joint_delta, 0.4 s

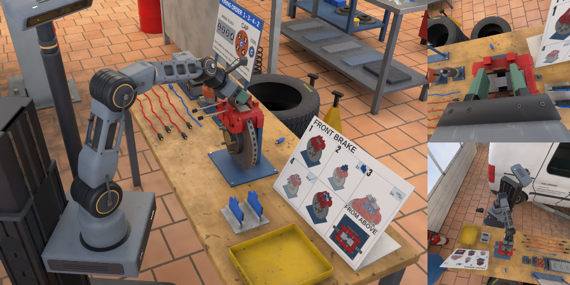R joints -50 14 92 -32 31 -137, 466 410 312, 66 36 -66, 48 -88 -1, 42. Torso joints 404. Base. Camera 477 -884 1034, -7 81 -58, 100 8 -1

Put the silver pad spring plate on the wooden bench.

R500500500499500501460 B500500500
